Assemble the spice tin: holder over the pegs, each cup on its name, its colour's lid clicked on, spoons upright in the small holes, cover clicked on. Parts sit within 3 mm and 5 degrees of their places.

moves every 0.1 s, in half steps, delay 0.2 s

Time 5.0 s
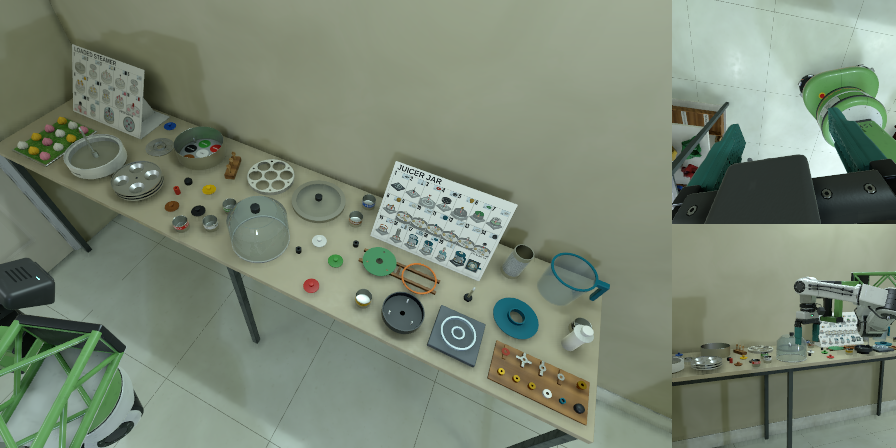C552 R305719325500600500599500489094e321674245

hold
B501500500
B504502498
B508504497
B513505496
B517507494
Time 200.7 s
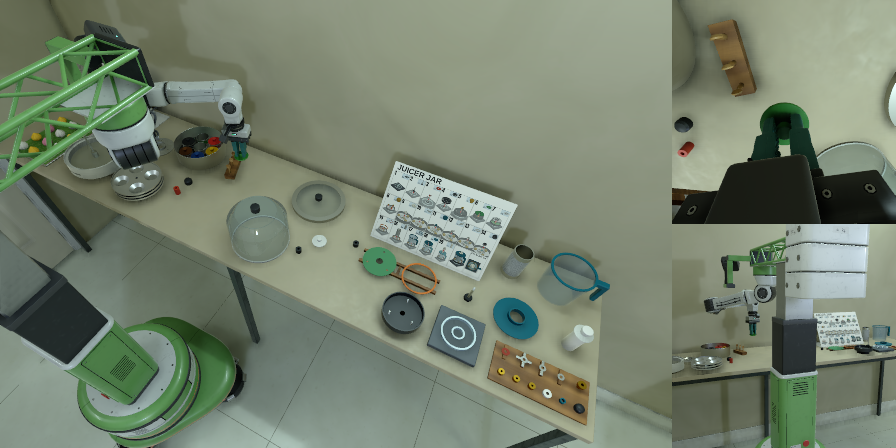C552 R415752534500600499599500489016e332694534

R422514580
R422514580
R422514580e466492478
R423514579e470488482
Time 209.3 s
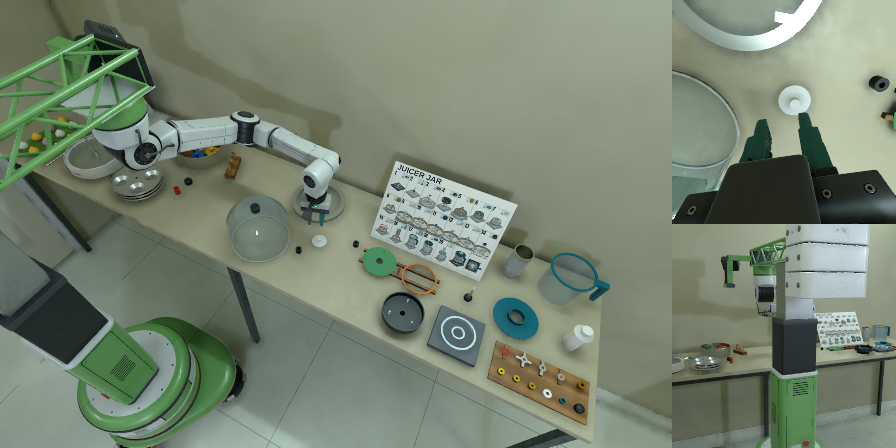C552 R493766459499600500599501488032e430705514

R505554497
R502526501
R499508502500498500500
R500500500
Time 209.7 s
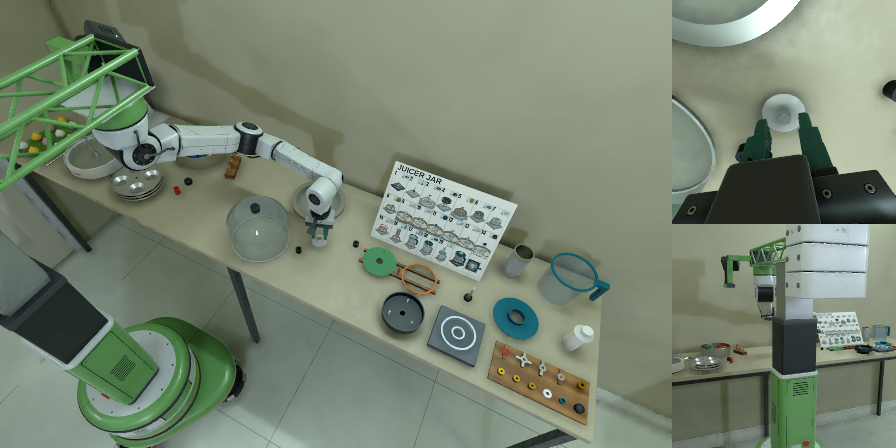C552 R495780456500600500599501488032e432712508

hold
hold
R500512500
R499524502500500497500
R497526500
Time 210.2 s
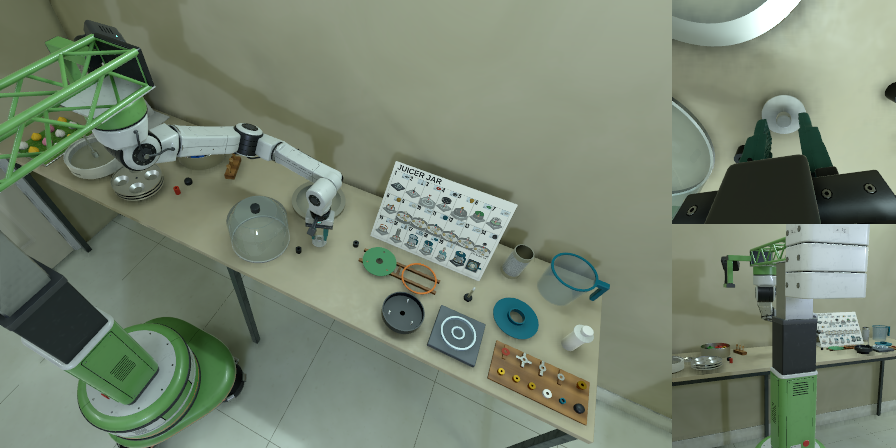C552 R495781456499600500599501489032e431712507

R500522500
R500514500
hold
hold
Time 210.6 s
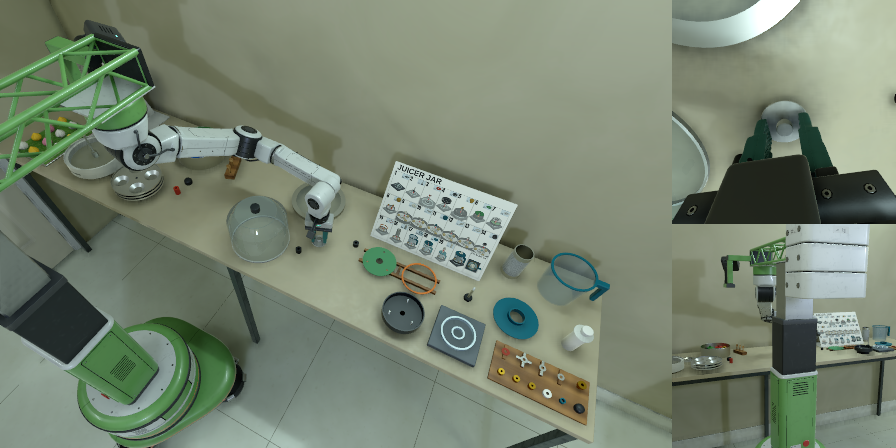C552 R495786456501600500599499489032e430715507

R500498500500502500475
hold
hold
hold
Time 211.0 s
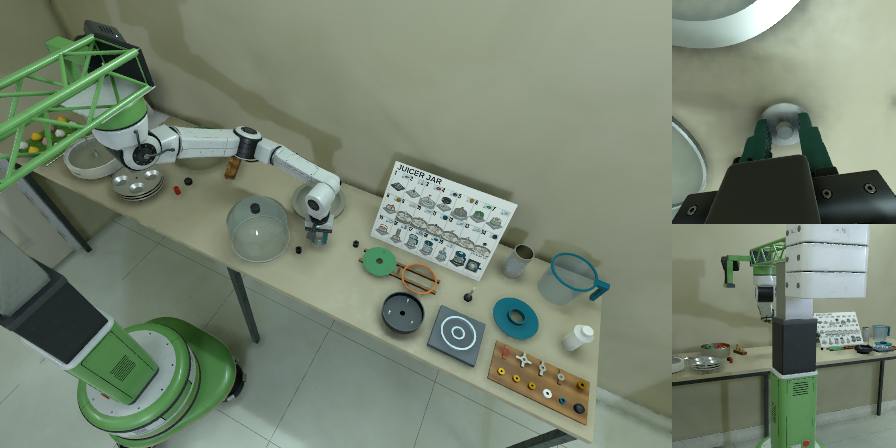C552 R495786457501600500599499488032e430715507

hold
hold
hold
hold
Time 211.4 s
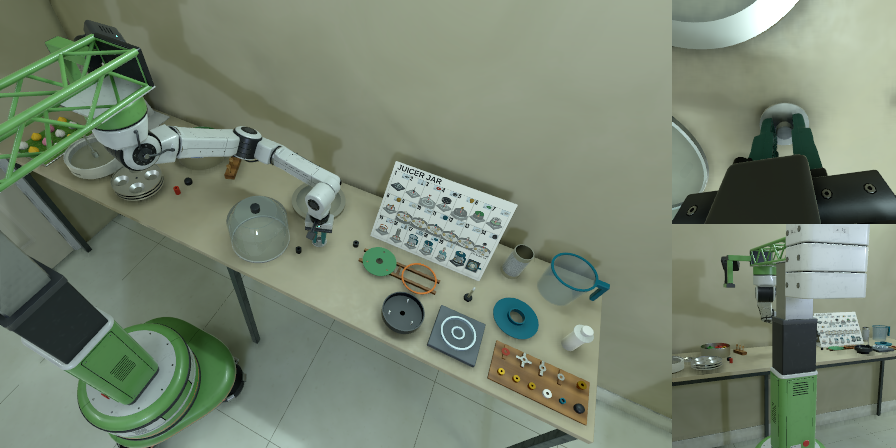C552 R495786457501600500599499488017e430715507

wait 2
R500474500
R498446499499500502500e508472512
R495416503e508458521
R489398509e503454527
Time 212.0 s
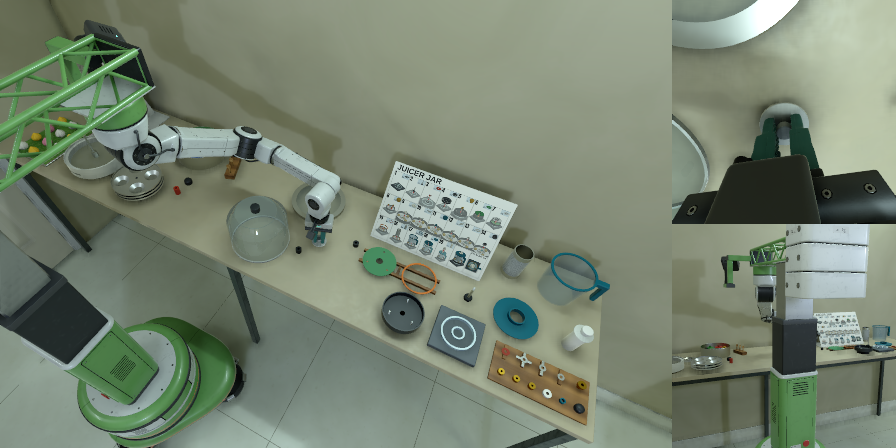C552 R495784457501600500599499488016e430715507

R476394521e490454536
R461400532e477456544
R446414546e459464552
R436428555e446472556
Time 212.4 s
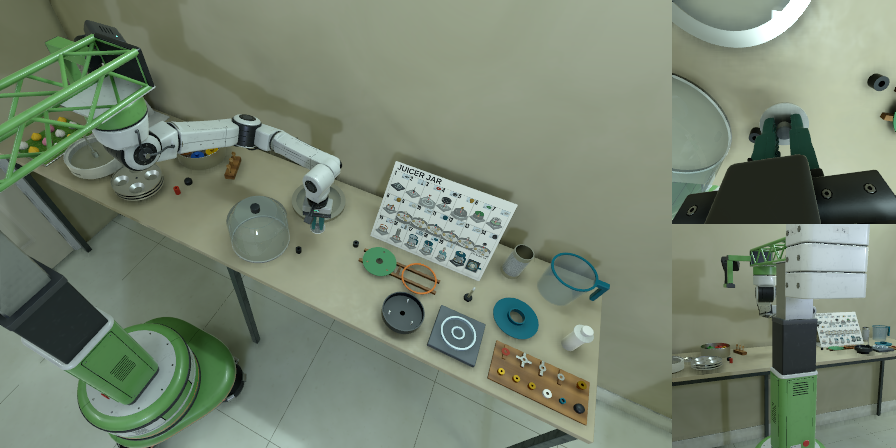C552 R493765459500600500599499488016e430706513

R428442564e434476557
R421454569
R417466571e411484555
R414478574e403464556
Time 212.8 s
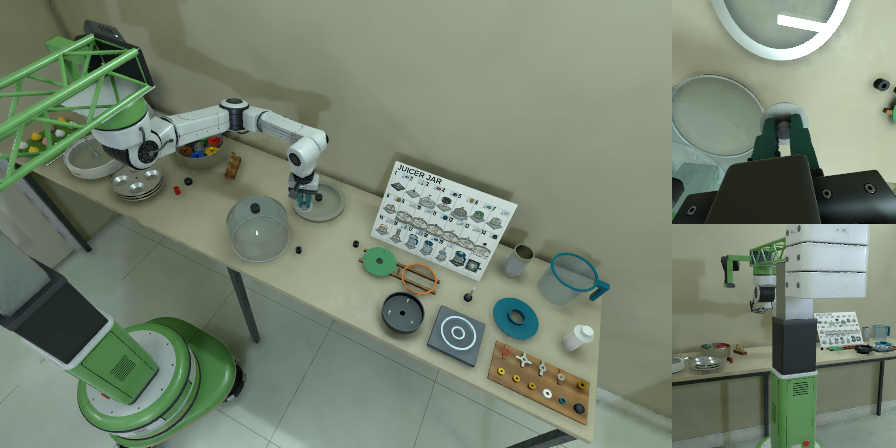C552 R480749470501600500599499488016e419699525

R413492575e394466551
R411502577500498503500e388484540
R413508575e380500530
R414510574e378502521
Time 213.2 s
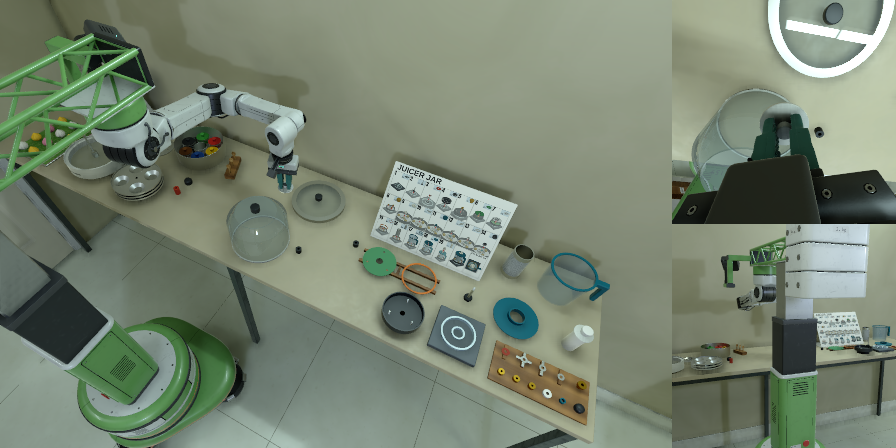C552 R462744485501600500599499488016e398693537

R414514574e376504511
R414516574e375502502
R414516574e375500494
R414516574e376494487
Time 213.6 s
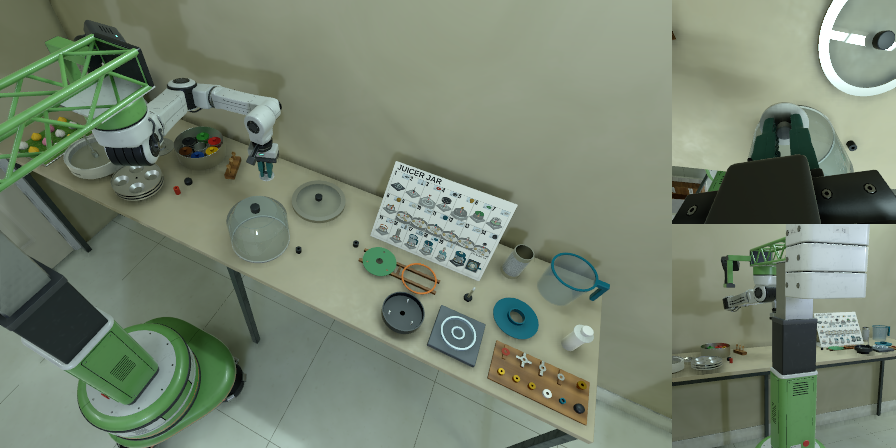C552 R444746501500600500599500489016e372694542

R414516574
R414516574
R414516574
R414516574e403488462
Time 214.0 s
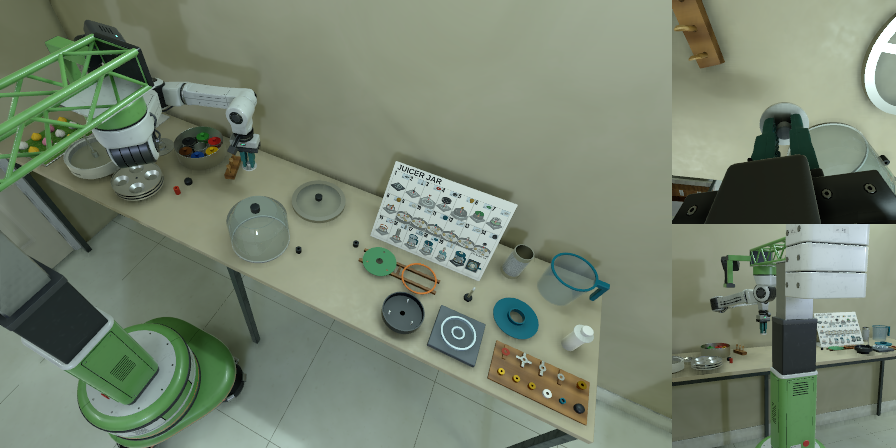C552 R425750517500600500599500489016e346693539

R416514575
R414514574
R414516574
R414516574e436506455
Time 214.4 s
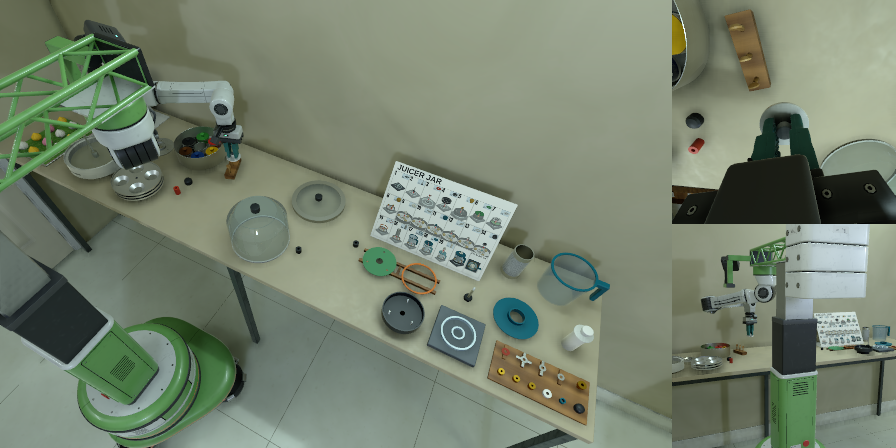C552 R409753531500600500599500489016e325692531

R414514574
R416514575
R416516575
R414516574e470496474
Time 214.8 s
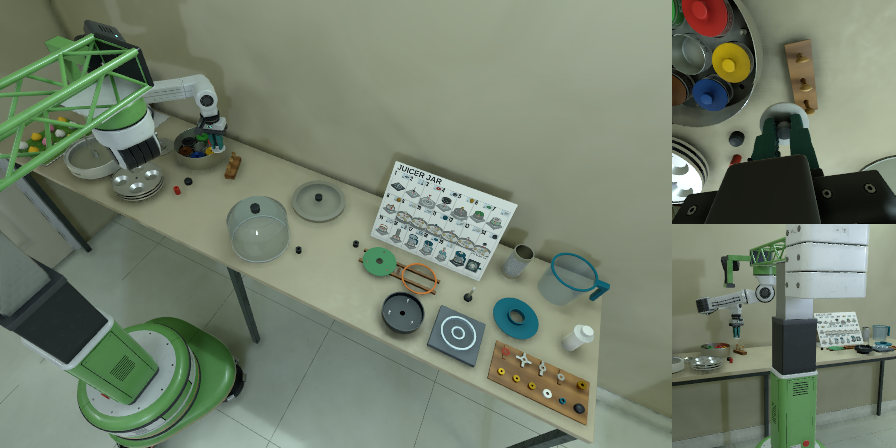C552 R389756549500600499599500489016e311693521

R417518571e476496479
R423522566e485502484
R444526549e492506491
R465524531
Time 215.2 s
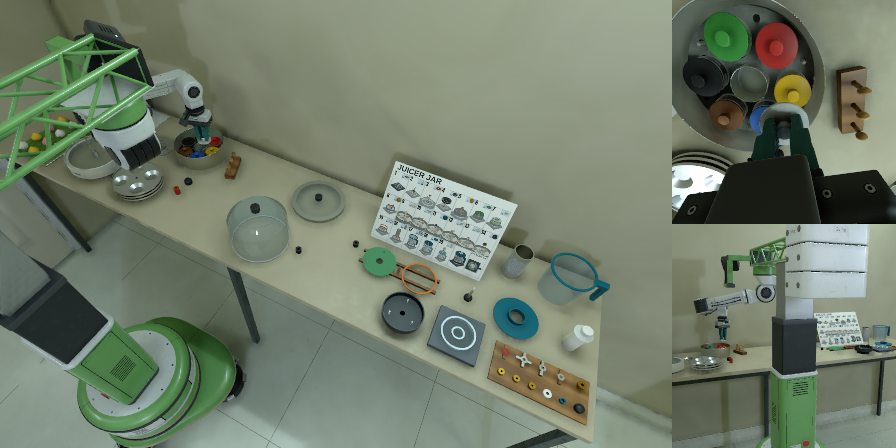C552 R373759563500600499599500489016e305692516

R484516512
hold
hold
hold
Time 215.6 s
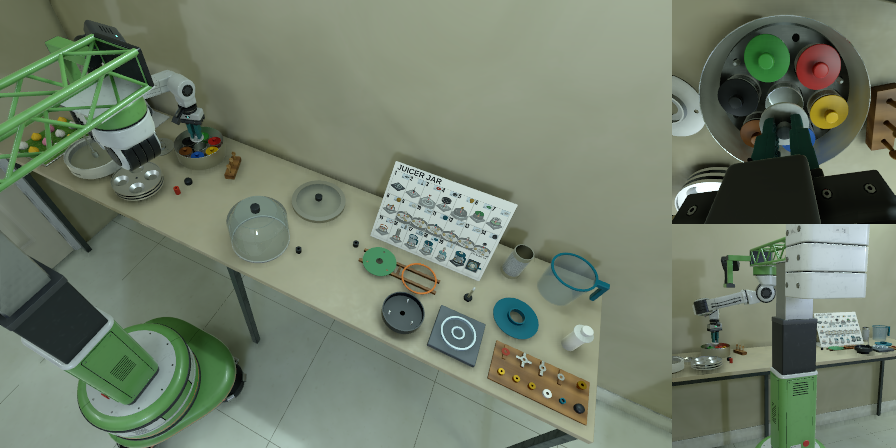C552 R362765572499600500599500489016e304694515

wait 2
R503498500
hold
R501500498
hold
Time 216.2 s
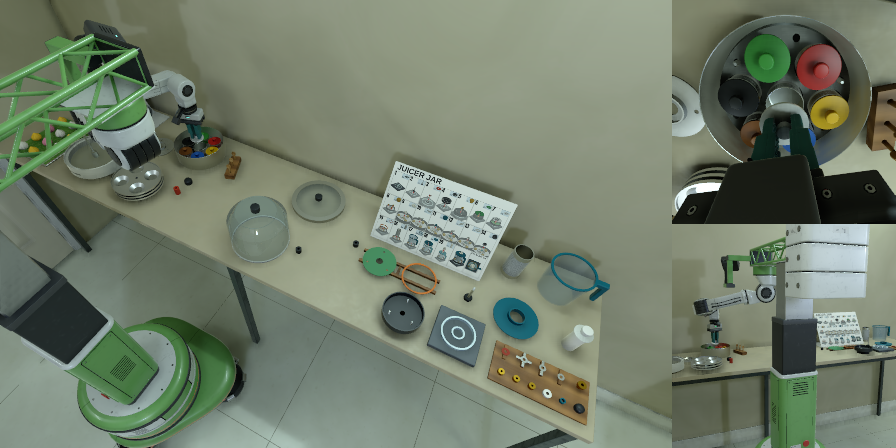C552 R362765572499600500599501489016e304694515

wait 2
R500522500501500498500
R502544501
R503546500
R500536500
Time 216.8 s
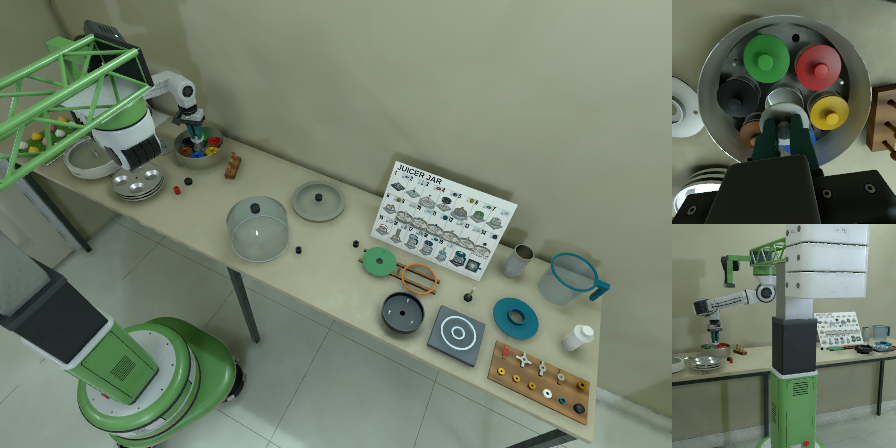C552 R362767572500600500599500489016e304695514

R500526500
R500522500
R500520500
R498518499e505502504
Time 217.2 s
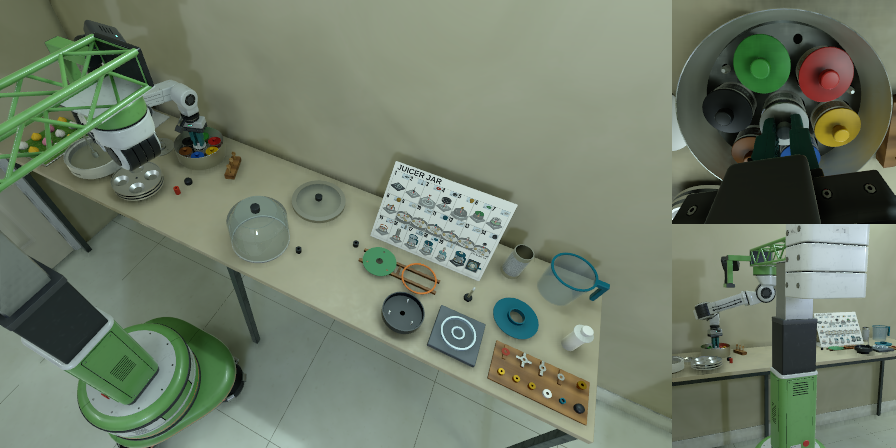C552 R362775572500600500599500489016e306700514

R500516497e502502501
hold
hold
hold
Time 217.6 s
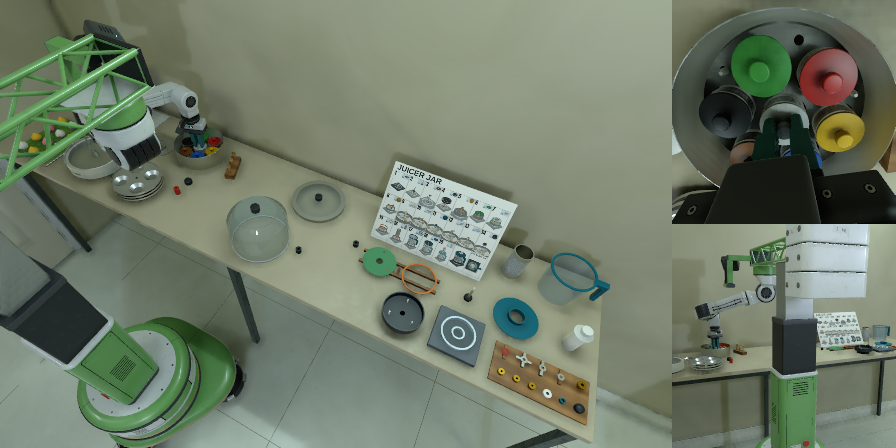C552 R362777572500600501599500489016e306700514

R500508497
R500502497
R500496497
R500492497
R500490500
R500494500
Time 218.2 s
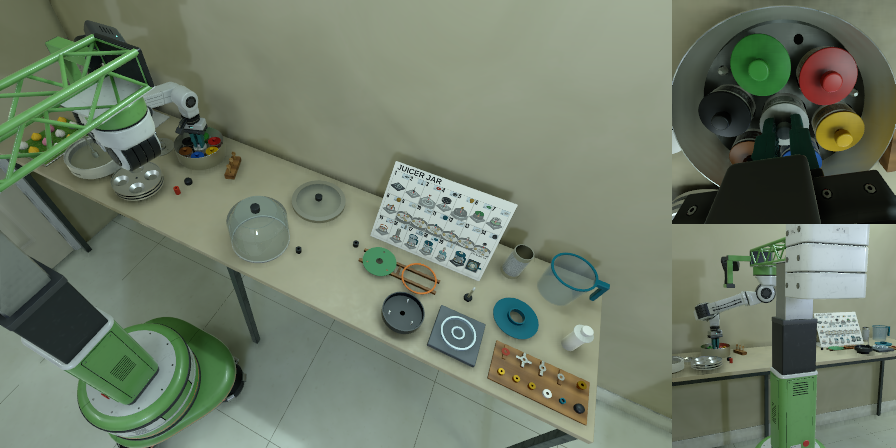C552 R363776572500600500599500489016e306700514

hold
hold
R500504500
R500506500500500500510
hold
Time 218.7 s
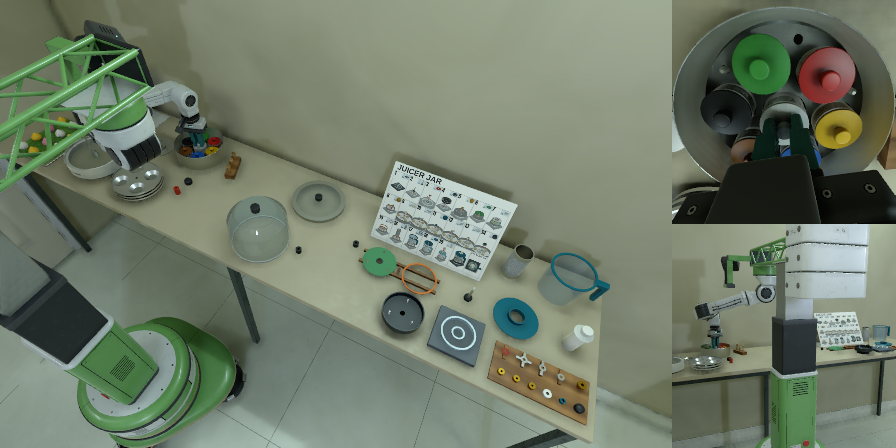C552 R362776572500600500599500489016e306700514

R500502500
hold
hold
hold
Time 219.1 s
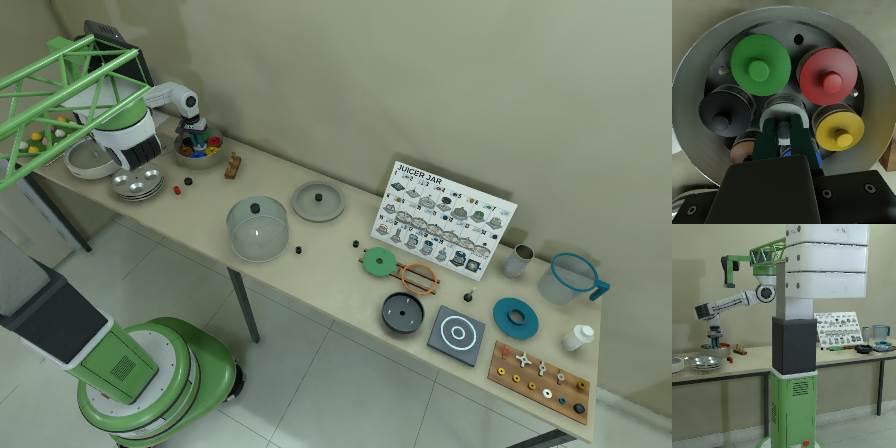C552 R362777572500600500599500489021e306700514

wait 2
R500478500
R500460500
R500460497498504499500
R503472497498512499500
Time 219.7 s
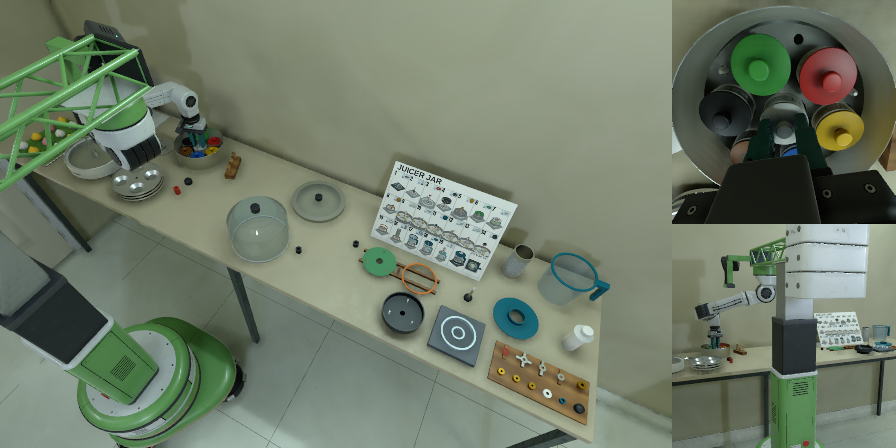C552 R363775572500600500599500489026e306700514

R508478497500522500500e502478510
R515478495500530500497
R524480491500534500500
R530484490500538500500
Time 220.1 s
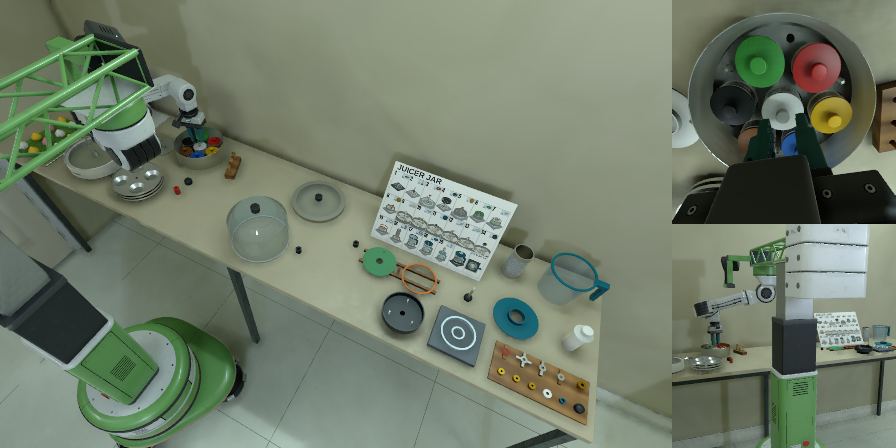C552 R363768571500600500598500480026e305696515

R535488488500538500500
R537492488500538500500
R540494485500540500500
R541496483500540500500
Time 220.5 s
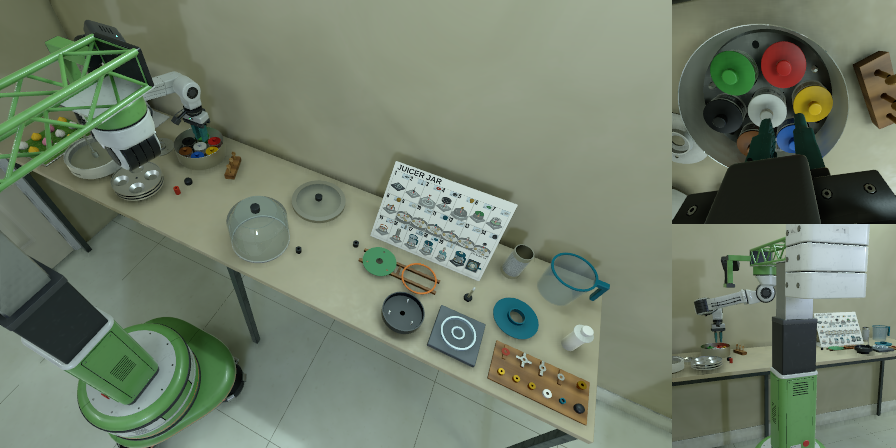C552 R369765569500600500589500455023e306693517

R543496484500538500500e520490520
R544498486500538500500
R546500484500538500500
R546500481500538500500
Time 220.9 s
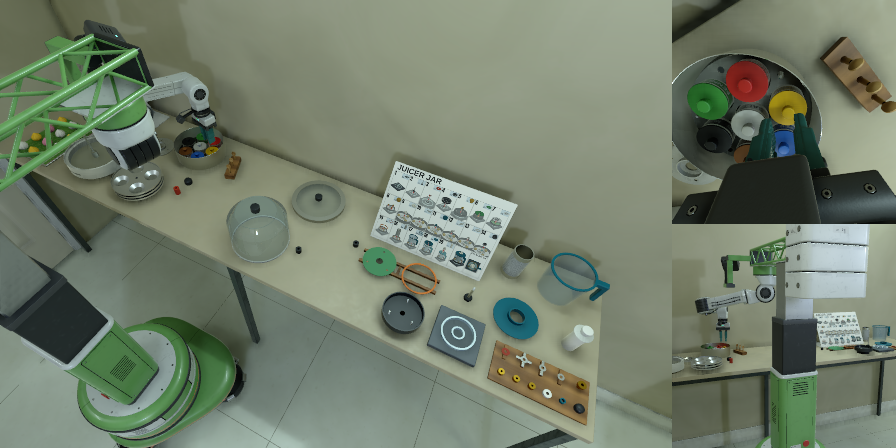C552 R378764566500600500573500431023e310692521

R544500483500538500500
R543502484500540500500
R542502486500540500500
R540504485500538500500e528496519
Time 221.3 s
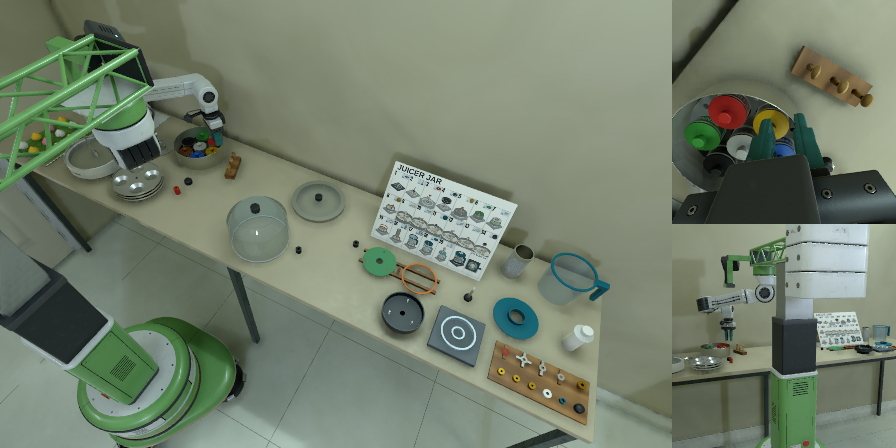C552 R387764563500600500551500414023e315692525

R539506486500538500500e527496518
R536508486500538500500e524498515
R530514490500538500500e523506513
R524516491500536500500e520506510
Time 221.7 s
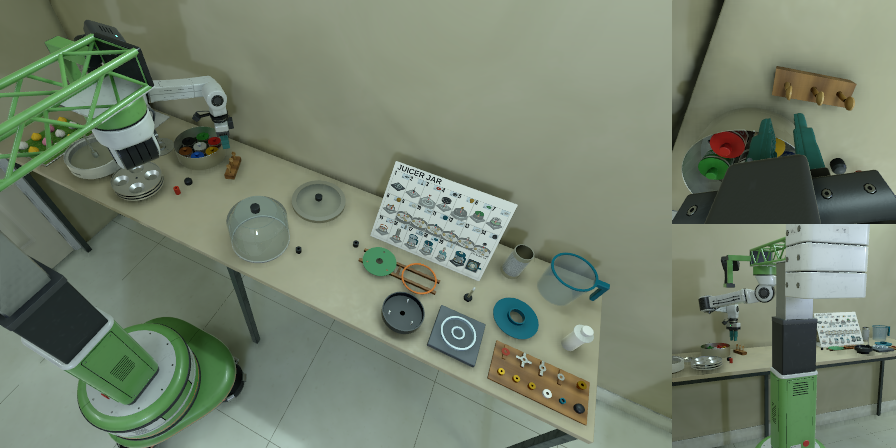C552 R395765560500600500527500404023e321691529

R515516495500528500500e512506505
R508514497501518498500e506504502
hold
R500502500500502500500
